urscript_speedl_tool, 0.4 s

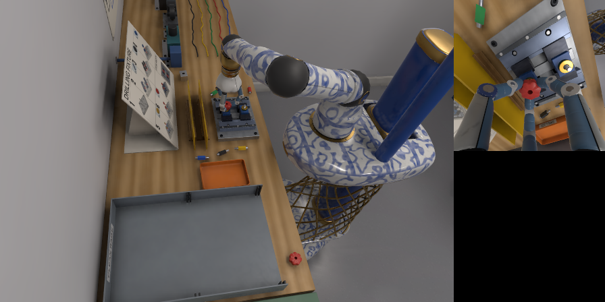R 60 827 856, 0 100 0, 63 0 -78, 28, tips 0 -20 146, 20 11 147, -20 12 147. Base. Camera 910, 6 79 61, 100 -7 0

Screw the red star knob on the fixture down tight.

speedl(in_tool([0.000, 0.000, 0.000, 0.00, 0.00, 0.00]), a=5)
rq_move(189)
set_thumb([0.000, -0.073, 0.029])
set_index([0.084, 0.041, 0.044])
set_middle([-0.078, 0.053, 0.045])
set_base([0.000, 0.000, 0.000])
